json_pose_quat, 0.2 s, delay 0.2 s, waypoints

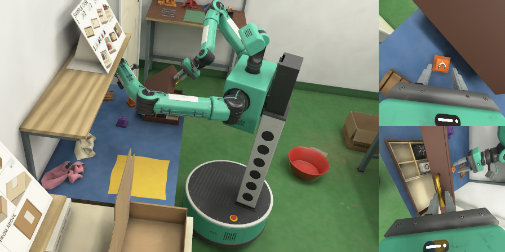R 441 29 978, 63 21 -75, 71 23 67, 16. L 668 134 851, -19 -28 -94, -83 56 0, 50. Base. Camera -142 1690 2007, 22 -76 -61, -92 -36 13
{"right": {"position": [0.441, 0.029, 0.978], "rotation": [0.209, 0.548, 0.757, 0.289], "gripper": 0.016}, "left": {"position": [0.668, 0.134, 0.851], "rotation": [0.153, 0.461, -0.870, 0.081], "gripper": 0.050}, "base": [0.000, 0.000, 0.000]}

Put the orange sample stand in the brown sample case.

{"right": {"rotation": [0.205, 0.549, 0.758, 0.286]}, "left": {"position": [0.665, 0.131, 0.833], "rotation": [0.152, 0.464, -0.869, 0.082]}}
